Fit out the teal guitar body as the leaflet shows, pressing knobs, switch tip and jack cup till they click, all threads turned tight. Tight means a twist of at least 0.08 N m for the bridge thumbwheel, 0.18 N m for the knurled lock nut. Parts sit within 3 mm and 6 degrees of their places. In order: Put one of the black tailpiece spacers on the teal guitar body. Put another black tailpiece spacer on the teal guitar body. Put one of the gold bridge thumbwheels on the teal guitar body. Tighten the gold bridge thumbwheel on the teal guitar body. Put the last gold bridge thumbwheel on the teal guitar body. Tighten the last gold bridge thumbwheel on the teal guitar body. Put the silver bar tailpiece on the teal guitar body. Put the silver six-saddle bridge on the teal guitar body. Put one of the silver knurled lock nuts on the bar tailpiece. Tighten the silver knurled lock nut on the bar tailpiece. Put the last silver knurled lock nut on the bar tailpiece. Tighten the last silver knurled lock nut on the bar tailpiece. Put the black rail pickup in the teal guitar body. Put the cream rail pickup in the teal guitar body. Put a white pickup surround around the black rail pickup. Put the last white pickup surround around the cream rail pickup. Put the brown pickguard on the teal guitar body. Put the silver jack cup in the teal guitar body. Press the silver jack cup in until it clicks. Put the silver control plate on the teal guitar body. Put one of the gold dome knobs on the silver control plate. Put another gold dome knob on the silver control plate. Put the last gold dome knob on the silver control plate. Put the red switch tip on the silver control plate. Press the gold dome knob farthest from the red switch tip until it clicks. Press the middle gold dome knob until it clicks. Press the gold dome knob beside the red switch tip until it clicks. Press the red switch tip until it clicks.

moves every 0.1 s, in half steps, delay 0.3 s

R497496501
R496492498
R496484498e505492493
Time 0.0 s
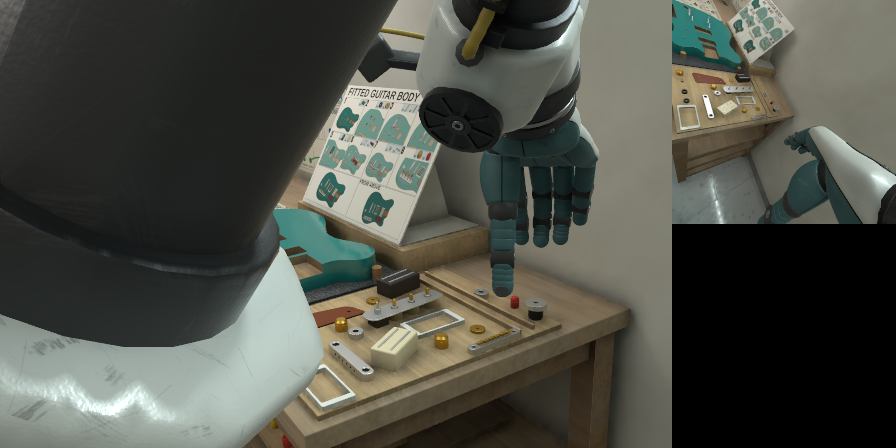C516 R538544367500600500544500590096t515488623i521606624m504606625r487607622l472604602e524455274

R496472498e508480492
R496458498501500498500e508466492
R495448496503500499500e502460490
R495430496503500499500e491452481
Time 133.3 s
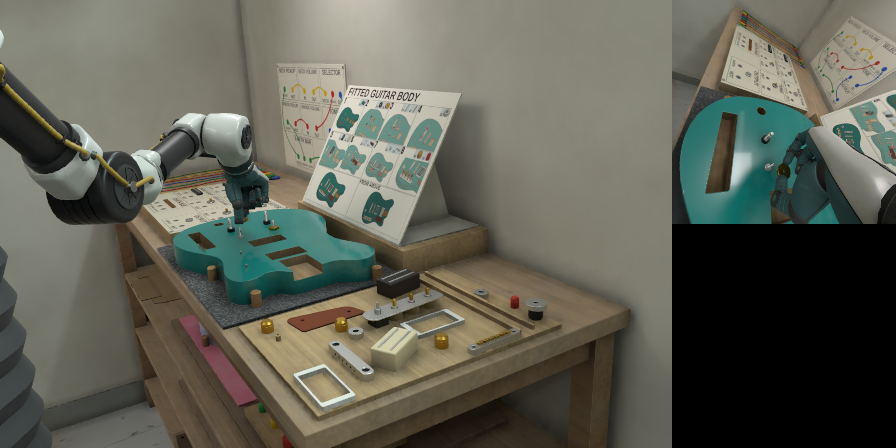C516 R449585543500600500504500600007t518531606i518562608m507544565r490542558l478541552e419540446

hold
hold
hold
hold
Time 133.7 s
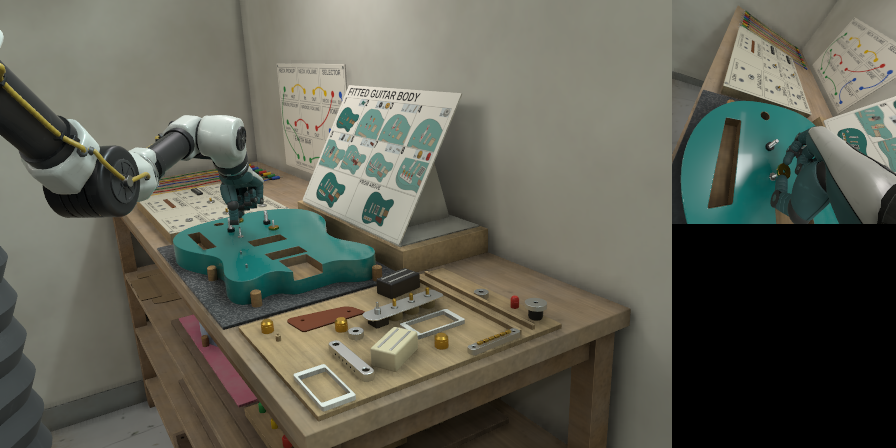C516 R448586545500600500504500600007t518531606i518562608m507544565r490542558l478541552e418538447

hold
hold
hold
hold
R501498498
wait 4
R497498497
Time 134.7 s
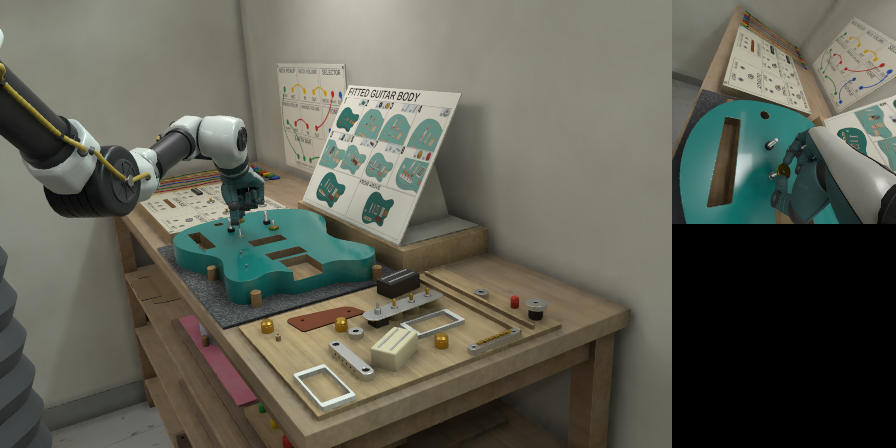C516 R448586545500600500504500600007t518531606i518562608m507544565r490542558l478541552e418538447

R497500497
R497504497
R498506499
R498508499
R498506499
R499506497
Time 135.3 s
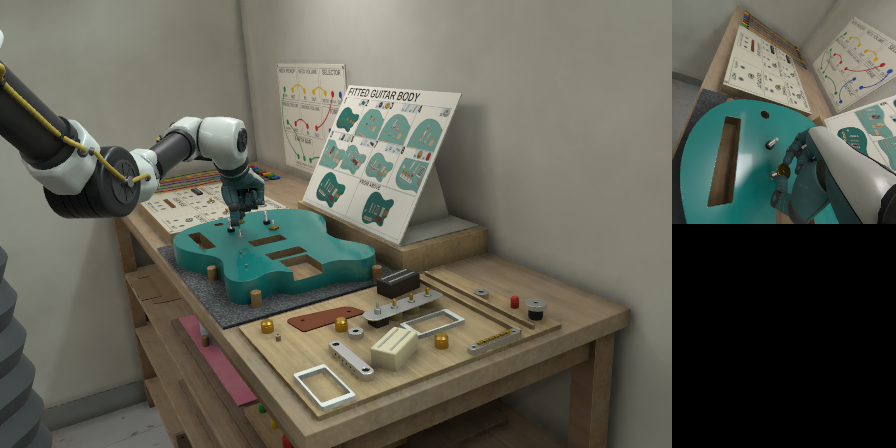C516 R448587545500600500504500600007t518531606i518562608m507544565r490542558l478541552e418539447

R499506497
R497508497
R498508499
R498508499
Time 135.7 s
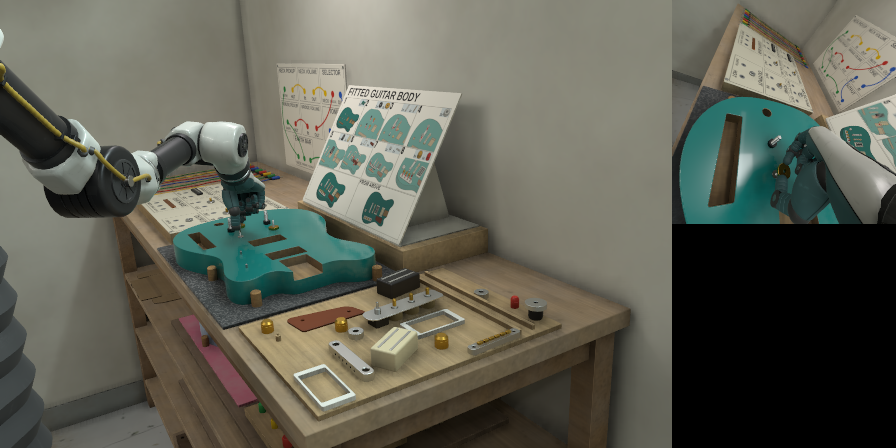C516 R448589545500600500504500600007t518531606i518562608m507544565r490542558l478541552e418539447

R498506499
R497506497
R497506497
hold
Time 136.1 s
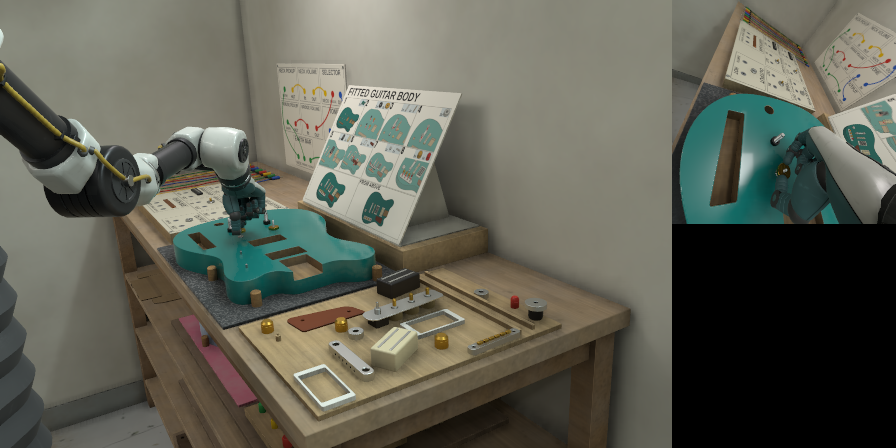C516 R448592545500600500504500600007t518531606i518562608m507544565r490542558l478541552e418538447

R498496499
hold
hold
hold
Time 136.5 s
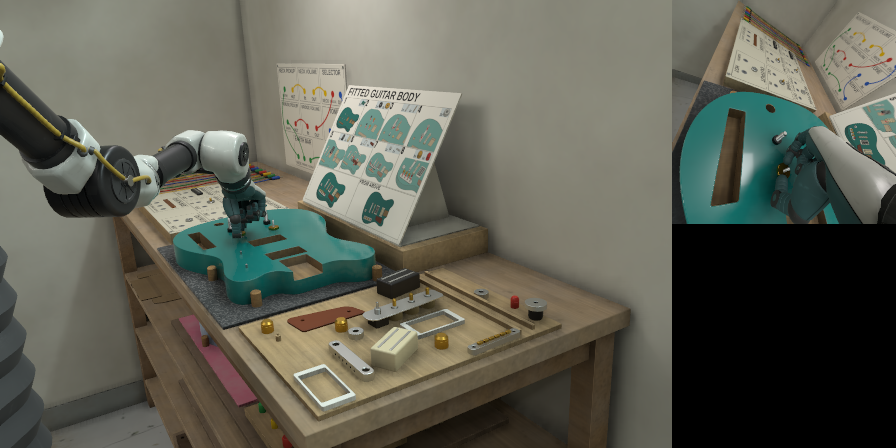C516 R448593545500600500504500600007t518531606i518562608m507544565r490542558l478541552e418538447

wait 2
R499496497t500505498
Rt500501499i500501499m500500502r500500501l500500501
Rt500497500i500505500m500500503r500499502l500499502
Rt498497500i502504500m500500503r500499503
Rt494498500i507502500m500500502l501500502
Rt489501500i510498500m500500502r500500502l501500502
Rt489503500i510496500m500500502r500500502
Rt493504500i505495500m500500502
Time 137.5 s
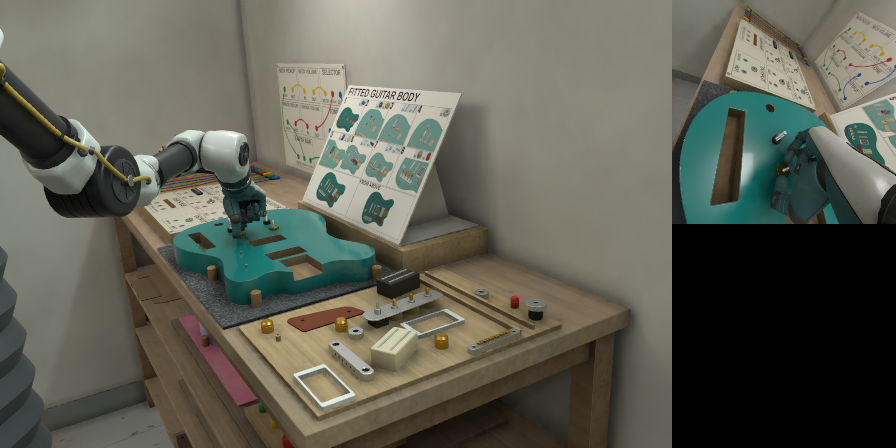C516 R448593545500600500504500600011t517529606i520566608m507544568r490541560l478541554e418538447

Rt499505500i500494500r500500501l500500501
Rt504507499i497493498m500500501r500500501
R492498499500498500500t505507499i496493498
R495498498t505504499i497495498m500500501r500500501
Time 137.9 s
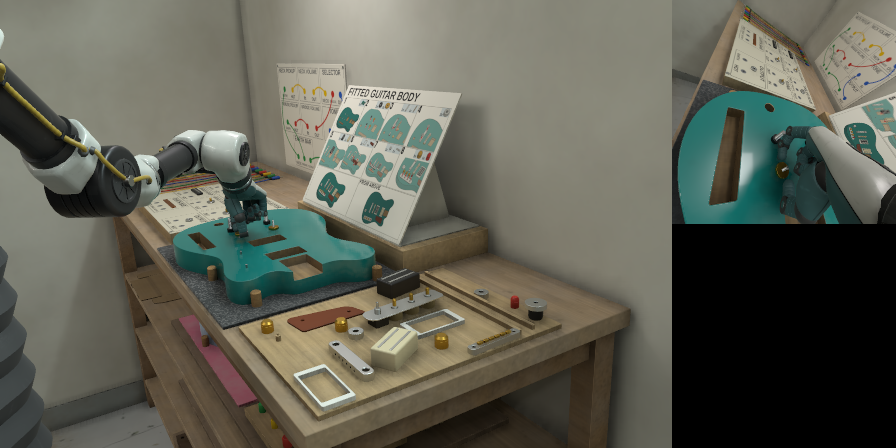C516 R449593545500600500504500600006t505532606i530562608m507544570r490541562l479541556e419538447

Rt505503499i496496498l501500501
Rt506502499
Rt507502499i495497498
Rt508503498i495497497
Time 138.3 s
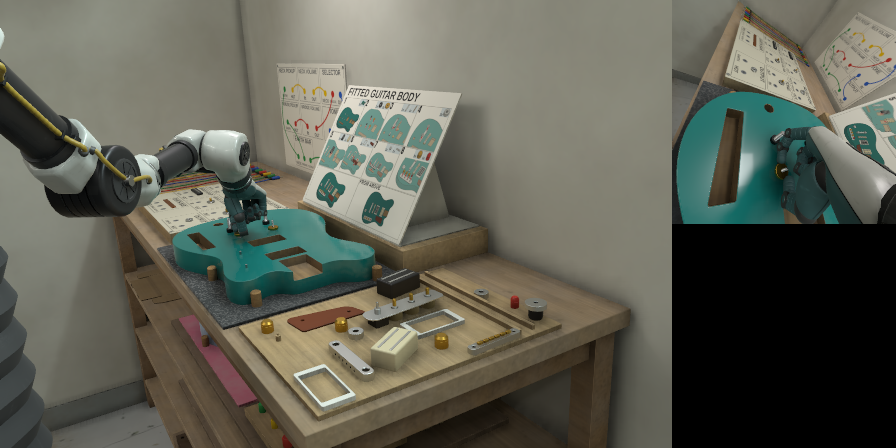C516 R448593545500600500504500600001t507535606i528559608m507544571r490541563l478541556e419538447

Rt508503498i494496497
Rt508503498i495495497
Rt507503497
Rm500500501r500500501
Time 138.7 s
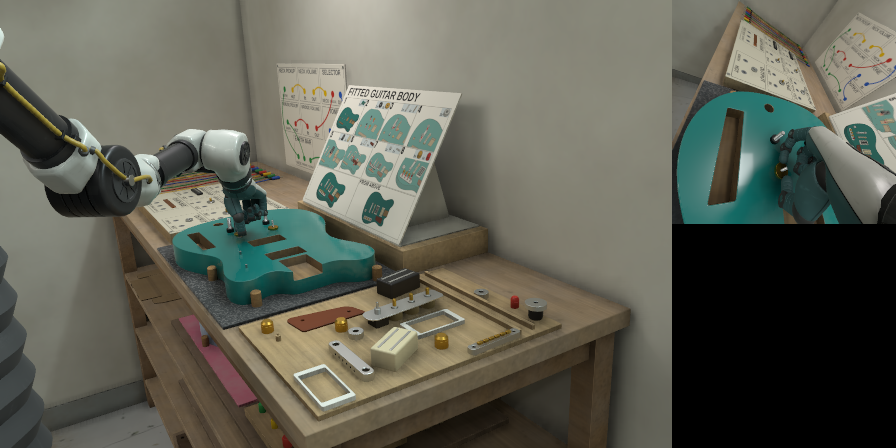C516 R448593545500600500503500600004t511534607i524562609m507544571r490541564l479541557e419538447

Rt504502498i500497498
Rt503499499i500501499
Rt503497500i499505500
Rt502497500
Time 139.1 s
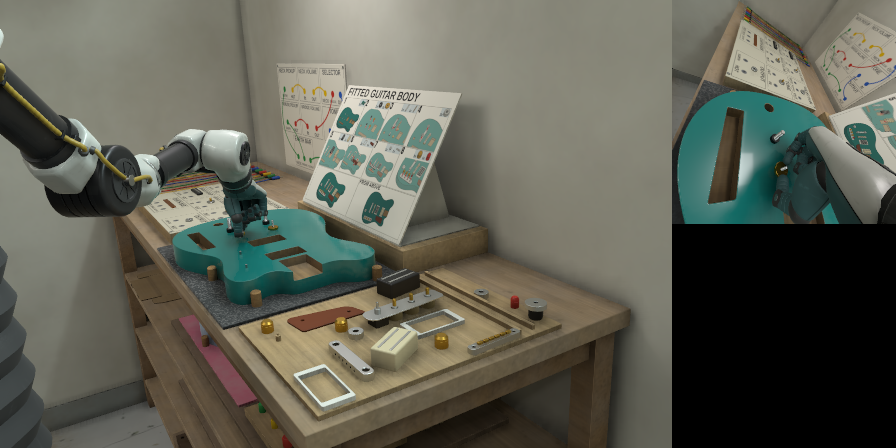C516 R449593545500600500503500600006t517532607i518562608m507544572r490541564l479541557e419538447

hold
Rt499499500i500501500
Ri501500500
Rt501500500i499500500
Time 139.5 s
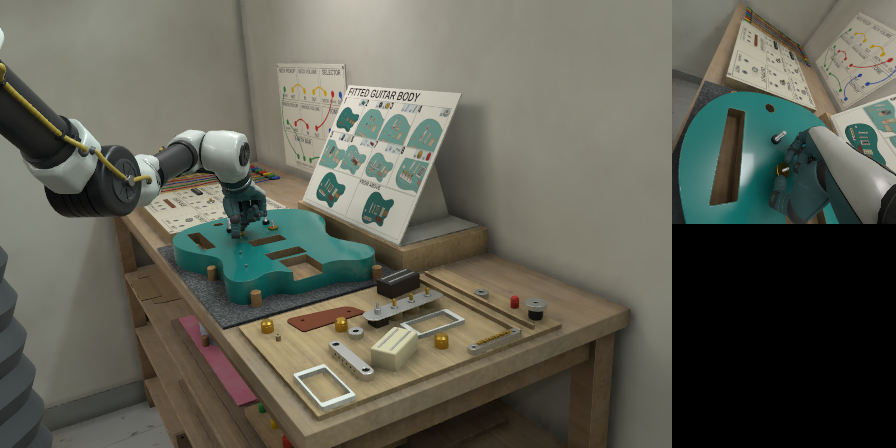C516 R448593545500600500503500600011t520529606i517567608m507544572r490541564l479541557e418538447

Rt499499500i499500500m500500501
Rt498498500m500500502r500500502l500499501
hold
Rt499505500i501495500l500499502
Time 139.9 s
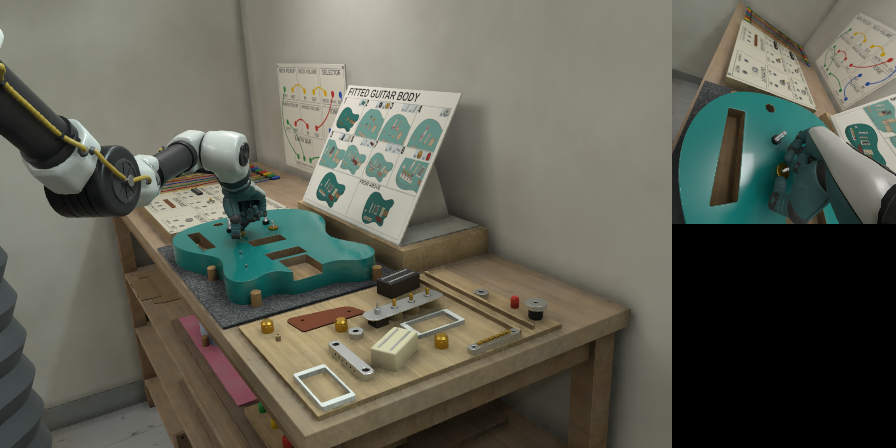C516 R448593545500600500503500600012t519528606i518567608m507544572r490541564l479541557e418538447

Rt500505500
Ri501495500
Rt500497500i500495500
Rt500499499i500498499r500500499
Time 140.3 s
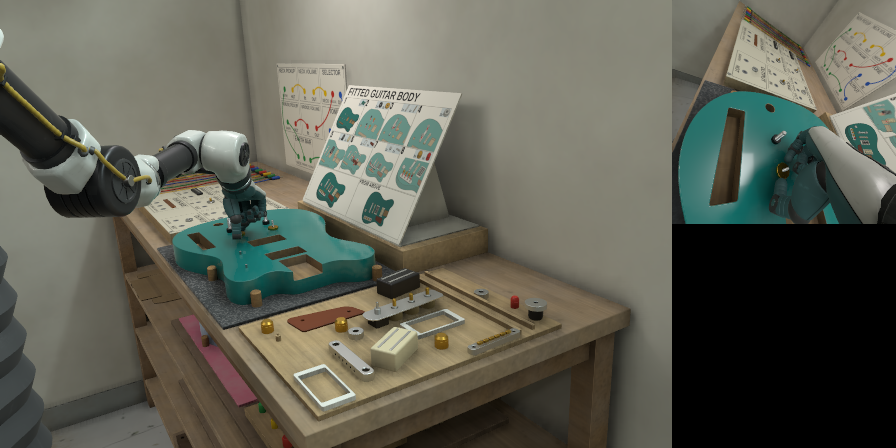C516 R448593545500600500503500600012t517528606i517566608m507544574r490541566l479540559e418538447

Rt500502498i500497497m500500497r500500497l500500497
Rl501500497
Ri500497499m500500497r500500497
Rt500501500m500500497r500500497l501501498
Rm500500497
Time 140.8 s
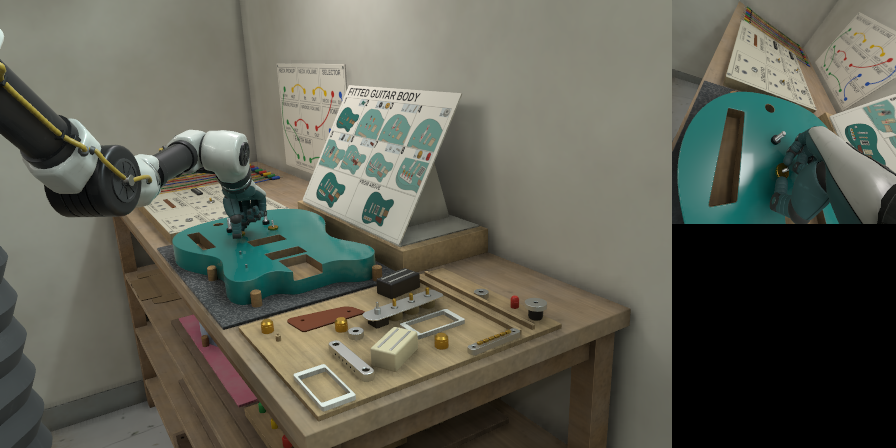C516 R448593545500600500503500600008t517529606i518562608m507544573r490541565l479539559e418538447

Rr500501498l500501498
Rl500500499
hold
hold
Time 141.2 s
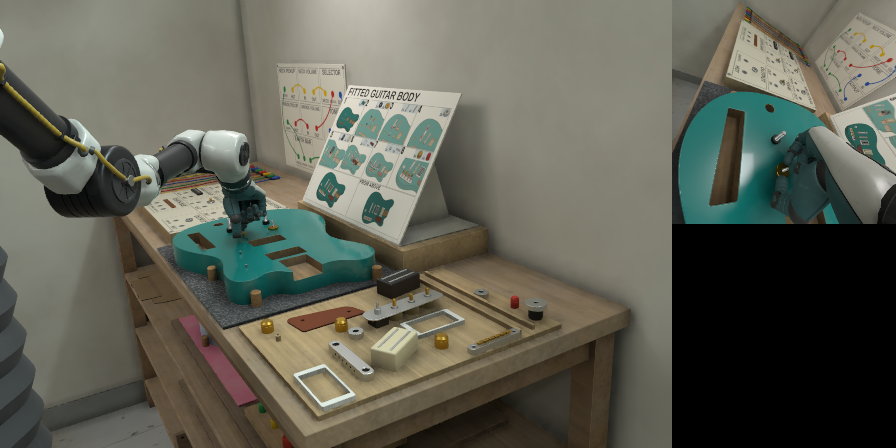C516 R448593545500600500503500600008t517530606i518562608m507544569r490541562l479540556e418538447

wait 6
Rt500503499i500498499m500500501r500500501l500500501
Rt500498500i500504500m500500502r500500502l500500502
Rt499497500i501505500m500500503r500500503
Rt496498500i505503500m500500503r500500503l500500502
Rt491500500i509500500m500500503l501500502
Rt489502500i511496500r500500502
Rt491503500i508495500m500501502l500500502
Rt496504500i502494500r500500502
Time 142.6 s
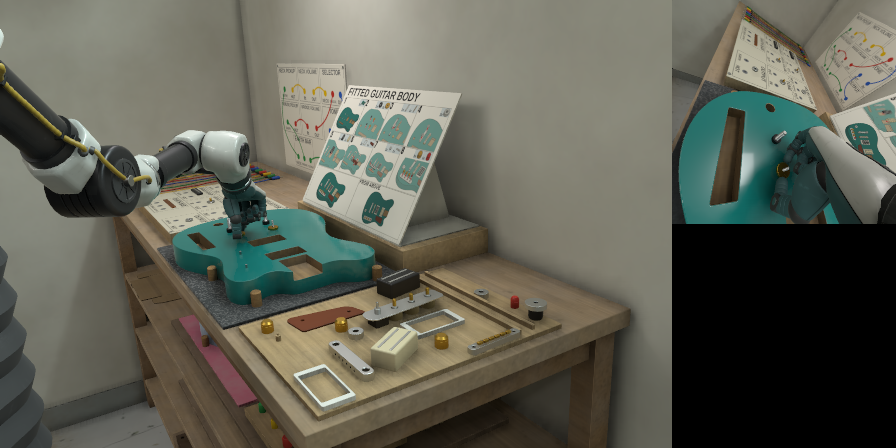C516 R448593545500600500503500600012t515528606i521566608m507544572r490541564l478540557e418538447

Rt502507499i498493498
Rt505508499i496493498m500500501
Rt505505499
Rt504503499i496496498
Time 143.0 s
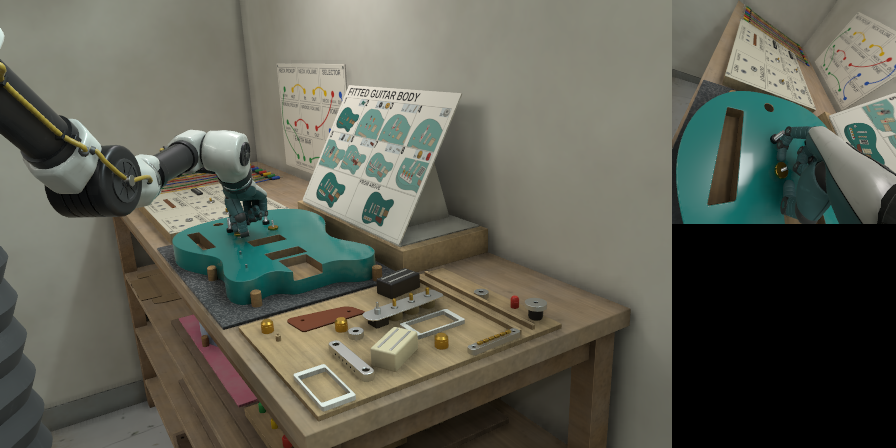C516 R449593545500600500504500600005t505532606i529560608m507545574r490541566l478540559e419538447

Rt506502499m500500501l501500501
Ri495497498r500500501
Rt508502499i495497498
Rt508502498i494497497
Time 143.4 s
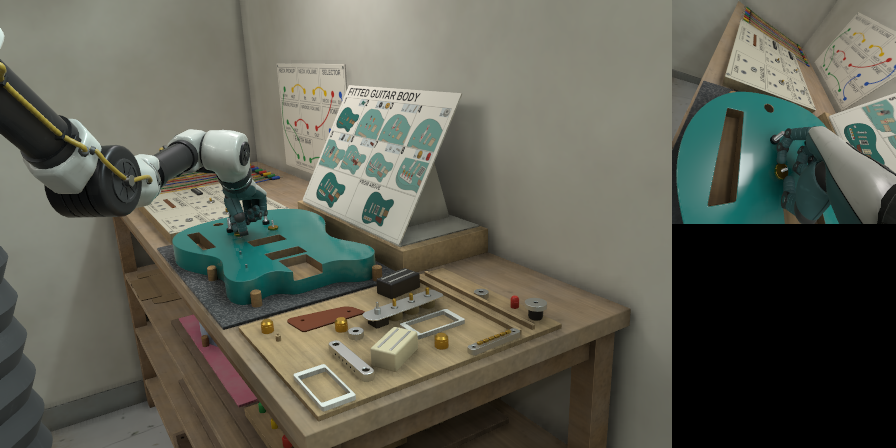C516 R448593545500600500504500600001t507535606i528559608m507545575r490541567l478540559e419538447

Rt509502497i495496497
Rt508503497
Rt507503497
Rt503498499i499500500
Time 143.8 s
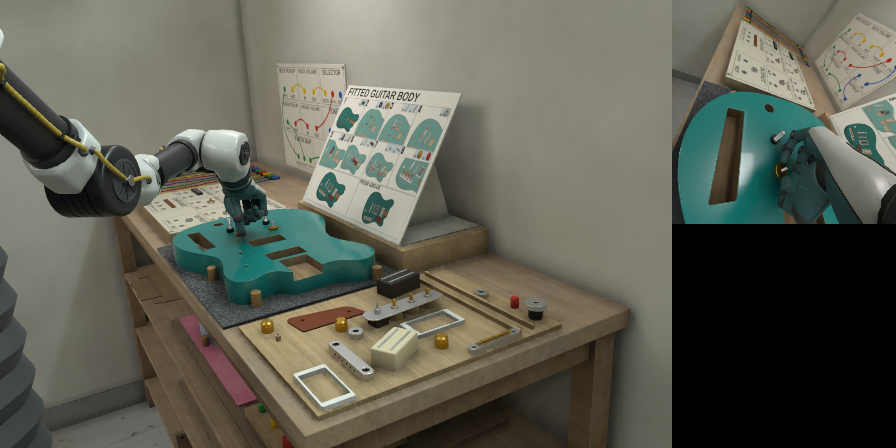C516 R448593545500600500503500600005t512533607i521562609m507545575r490541567l479540560e419538447

Rt503497499i499503500
Rt502496499i499504500
Rt498497500i501503500
Rt492499500i507500500
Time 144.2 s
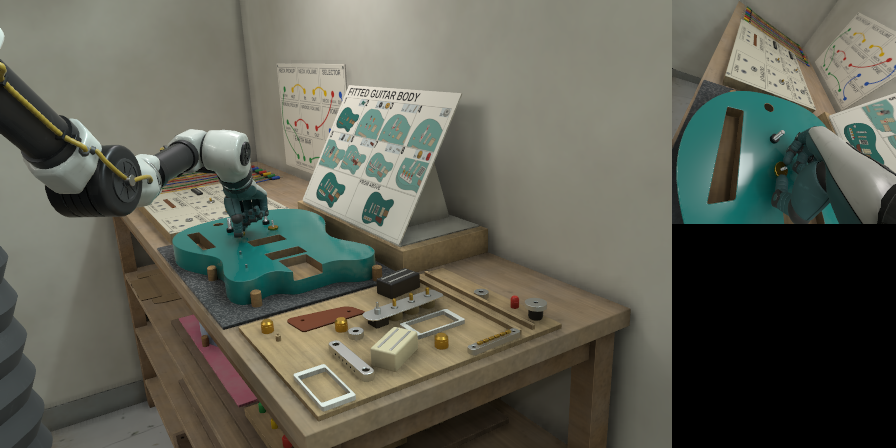C516 R449593545500600500503500600008t517531606i518563608m507545575r490541567l479540560e419538447

Rt487502500i511497500
Rt488503500i511496500
Rt493504500i505495499
Rt500506500i500494499
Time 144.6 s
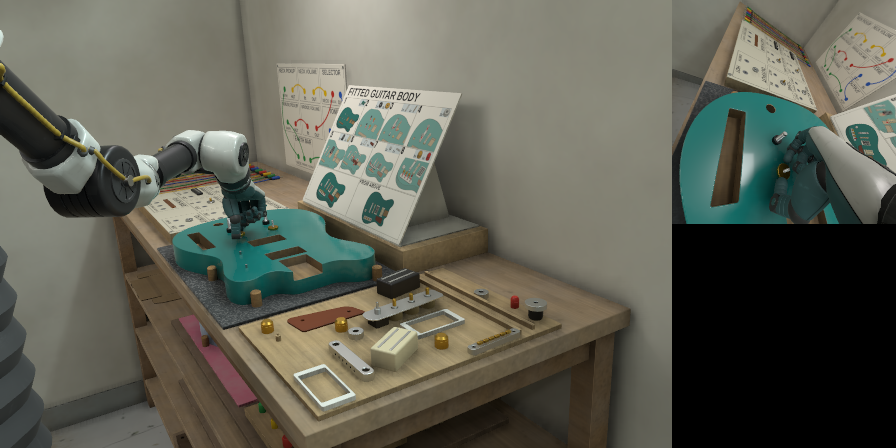C516 R448593545500600500503500600013t516528606i520566608m507545575r490541567l479540560e418538447

Rt504508499i496492498
Rt506506499
hold
Rt505502499i496496498
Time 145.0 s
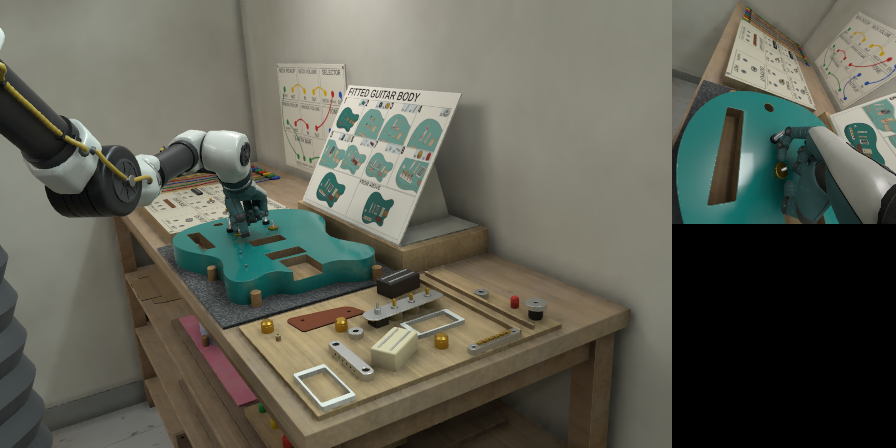C516 R448593545500600500504500600004t505533606i529560607m507545575r490541567l479540560e419538447

Rt507502499i496497498
Rt508502498i495497498
Rt509502498i495497498
Rt509502498i495496498
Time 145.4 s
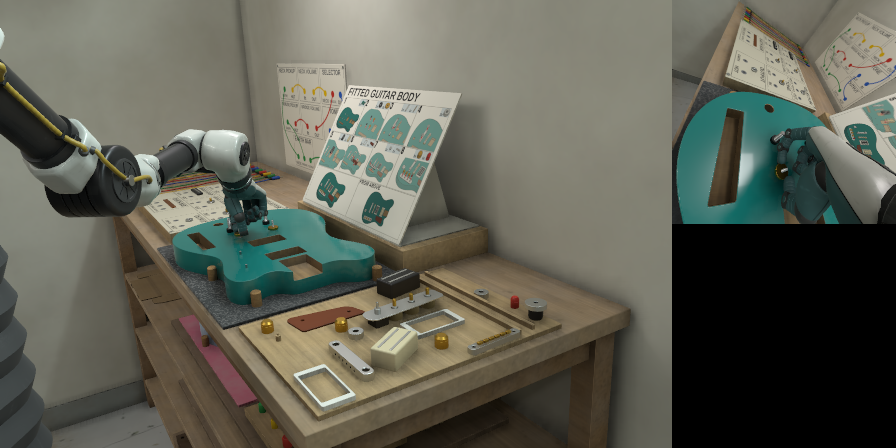C516 R448593545500600500504500600002t507535606i527559608m507545575r490541567l479540560e419538447

Rt508503497i495495497
Rt507503497
Rt504498499i498499500
Rt503498499i500502500
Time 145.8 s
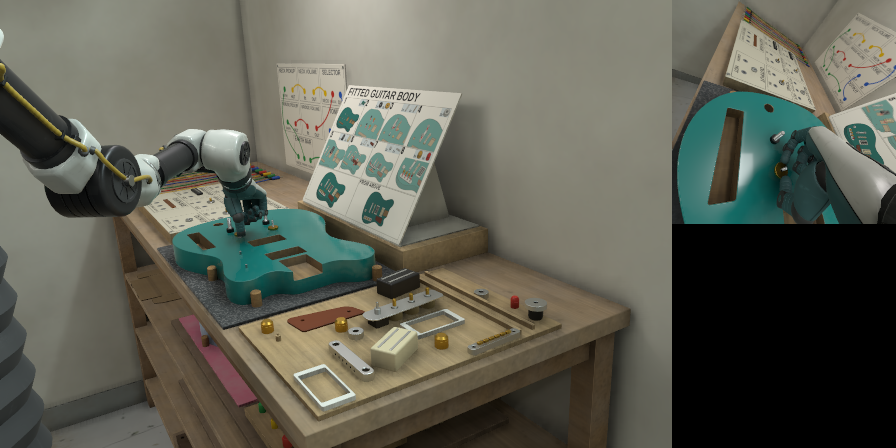C516 R449592545500600500503500600006t513533608i521563609m507545575r490541567l479540560e419538447

Rt502496499i499505500
Rt499497500i500504500
Rt494498500i505502500
Rt489501500i510498500
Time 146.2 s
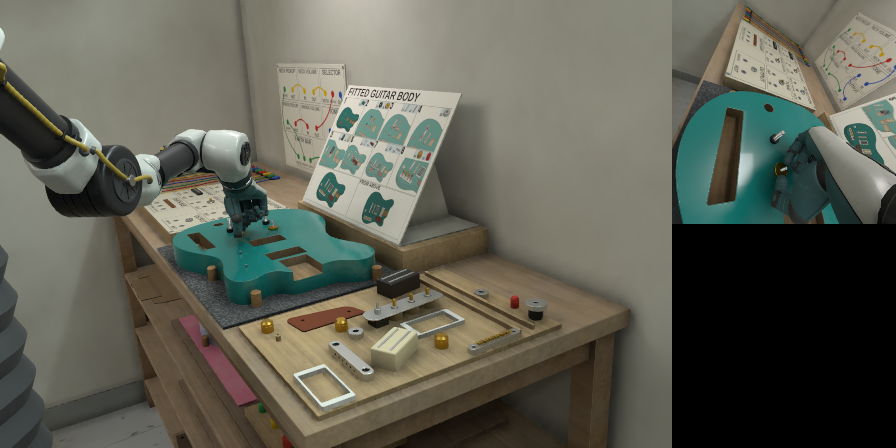C516 R448593545500600500503500600008t518531607i518562608m507545575r490541567l479540560e419538447

Rt488503500i512496500
Rt491504500i507495500
Rt497505499i502494499
Rt502507499i497493498
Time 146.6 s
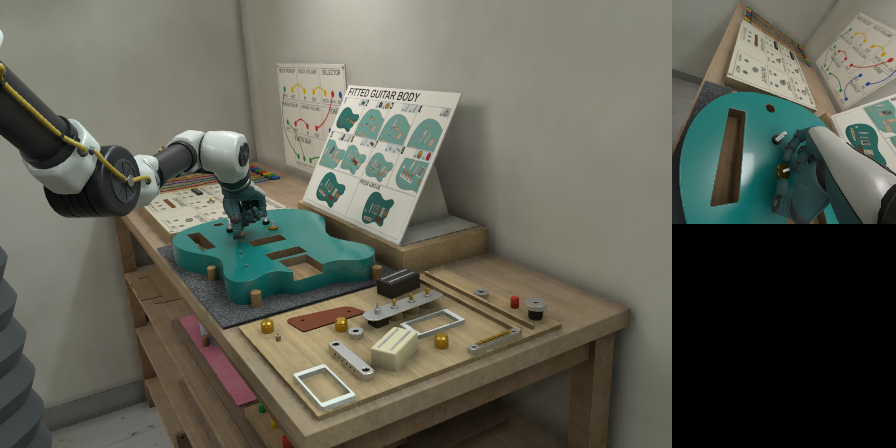C516 R448593545500600500503500600012t513528606i523566608m507545575r490541567l479540560e418538447

Rt505507499i496493498
Rt505504500
Rt505502499i497496498
Rt506502499i496496498
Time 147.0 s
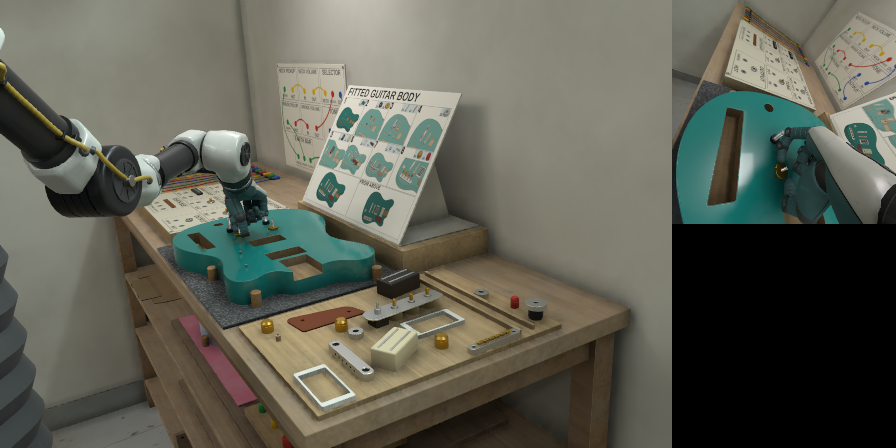C516 R448593545500600500504500600003t505534606i529559608m507545575r490541567l479540560e419538447

Rt507501499i495497498
Rt508502499i495497498
Rt509502498i495496497
Rt508502498i495495497
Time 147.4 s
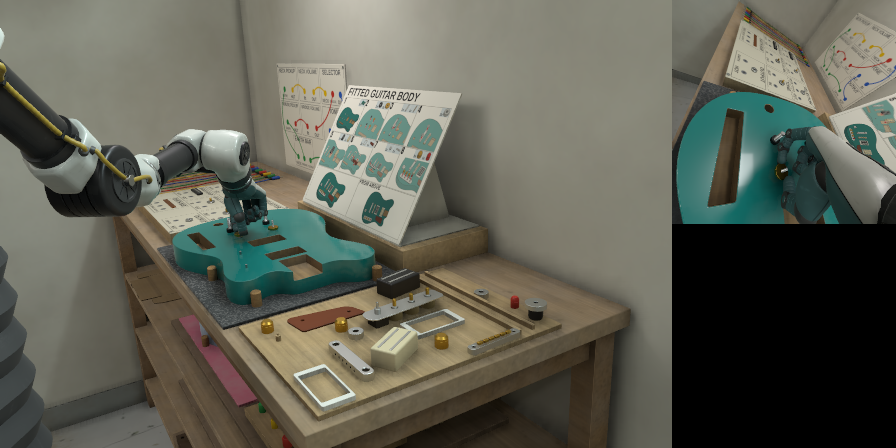C516 R448593545500600500504500600002t507535606i527559608m507545575r490541567l479540560e419538447

Rt507503497
Rt505503497
Rt503498499i499501499
Rt503496499i499504499
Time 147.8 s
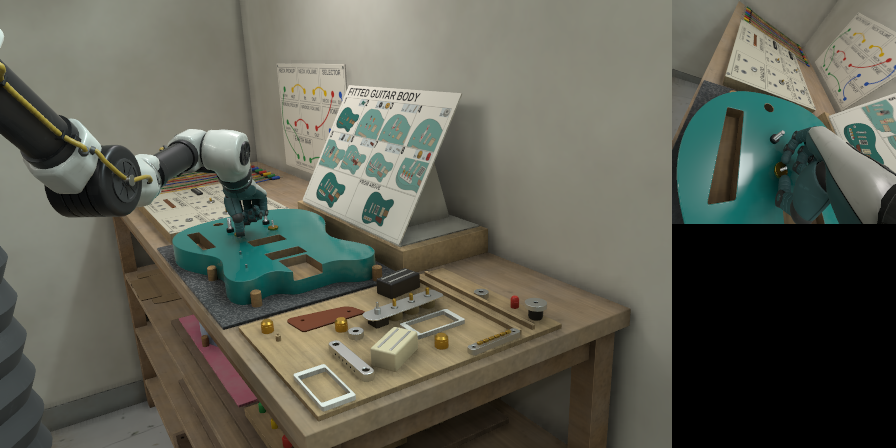C516 R449593545500600500503500600006t514533607i520563609m507545575r490541567l479540560e419538447

Rt502496500
Rt497497500i503503500
Rt491500500i508500500
Rt487502500i512497500
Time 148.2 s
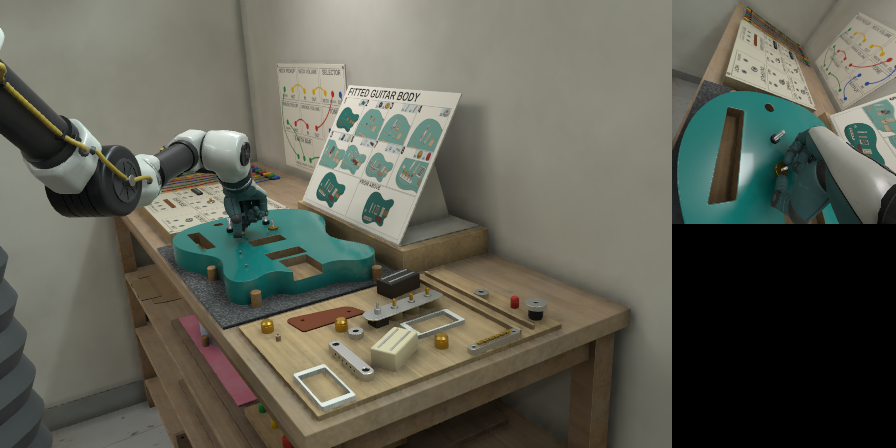C516 R448593545500600500503500600008t518530606i518563608m507545575r490541567l479540560e419538447

Rt488503500i509496500
Rt494504500i504494500
Rt501506499i499493499
Rt505508499i496492498
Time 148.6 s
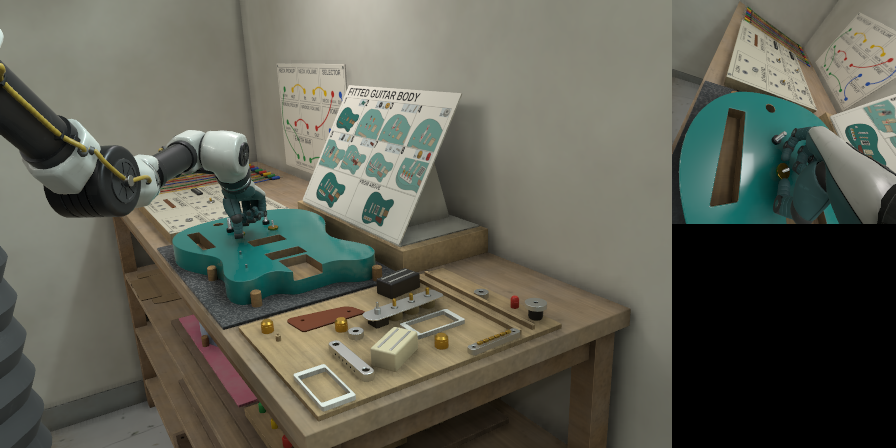C516 R448593545500600500503500600011t511529606i525565608m507545575r490541567l479540560e418538447

Rt505506499
Rt504503500
Rt505502499i496496498
Rt506501499i495496498
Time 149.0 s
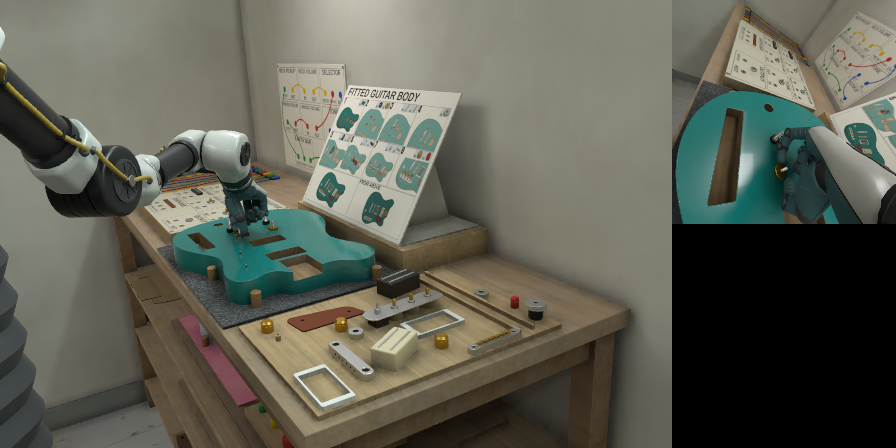C516 R448593545500600500504500600002t507535605i529559608m507545575r490541567l479540560e419538447

Rt507501499i494497498
Rt508501498i494496497
Rt508502498i495495497
Rt507502498i496495497
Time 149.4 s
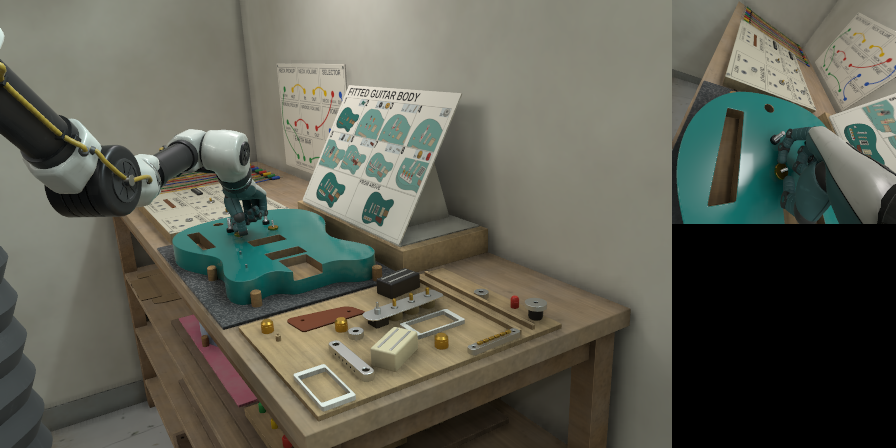C516 R448593545500600500504500600003t508535606i526560609m507545575r490541567l479540560e419538447

Rt506503498
Rt504498499i499500499
Rt504497499i500503499
Rt503496500i500505500
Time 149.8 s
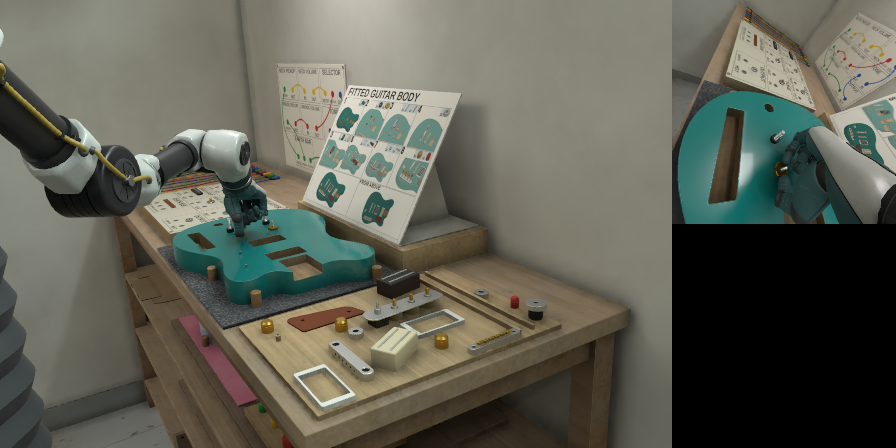C516 R448593544500600500503500600006t515532607i518562609m507545575r490541567l479540560e419538447

Rt499497500i501504500
Rt493499500i506501500
Rt488501500i510497500
Rt487503500i511495500
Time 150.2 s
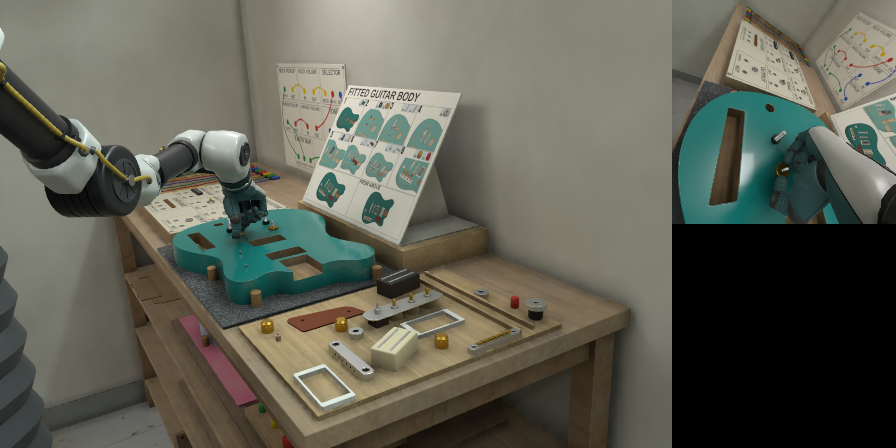C516 R448593545500600500503500600010t519529606i518565608m507545575r490541567l479540560e418538447

Rt492504500i506495500
Rt499506500i501494499
Rt504507499i497493498
Rt505507499i496493498
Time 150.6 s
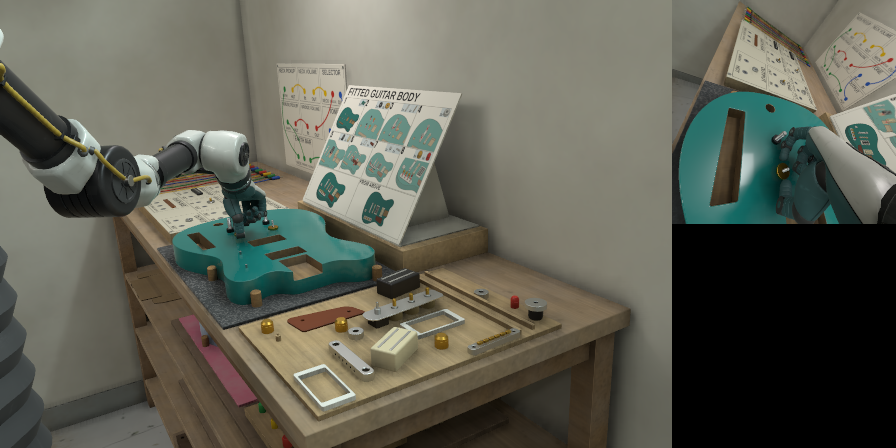C516 R448593545500600500503500600009t506530606i529563608m507545575r490541567l479540560e419538447

Rt504504499
Rt505503499i497496498
Rt506502499i496497498
Rt507502498i495497498
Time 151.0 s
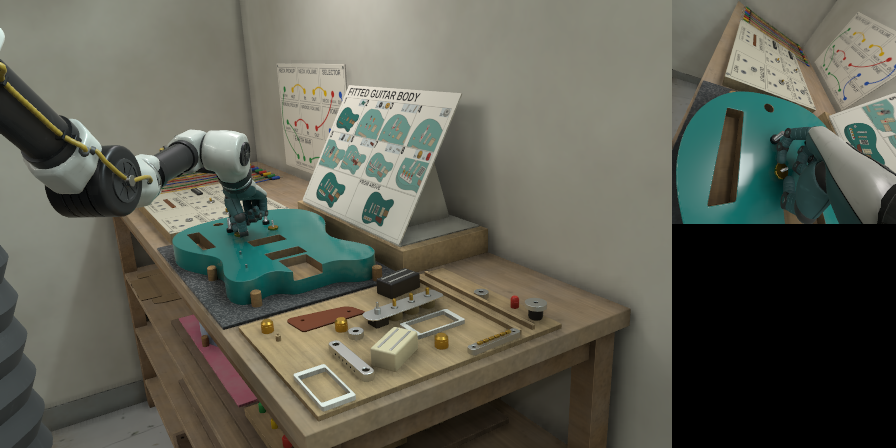C516 R448593545500600500504500600001t507535606i528559608m507545575r490541567l479540560e419538447

Rt508502498i494497498
Rt508502497i494496497
Rt508502497i495496497
Rt507503497
